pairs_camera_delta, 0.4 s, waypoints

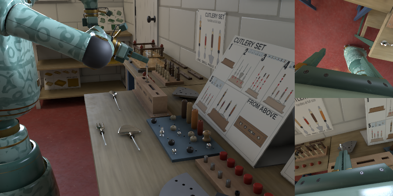R -9 -151 1165, 88 34 34, 24 31 -92, 2. L -259 -268 1421, 1 94 33, 24 32 -92, 110. Base. Camera 402, -1 -94 -33

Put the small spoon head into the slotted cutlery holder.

R: position x=+2 y=+12 z=+5 rotation rx=-0.1 ry=-0.2 rz=+0.5 grip=-2 | L: position x=+1 y=+0 z=+0 | base forward=+0 left=+0 turn_left=+0.0
